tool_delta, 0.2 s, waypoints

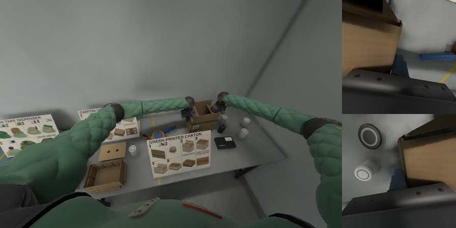R 386 766 677, -6 100 -1, -98 -6 -20, 0. L 138 768 627, 5 100 1, -98 5 -19, 0. Base. Camera 1674, 0 74 67, 100 0 0

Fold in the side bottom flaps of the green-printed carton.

R500482483493501501500 L500519483509500499501 B500500500
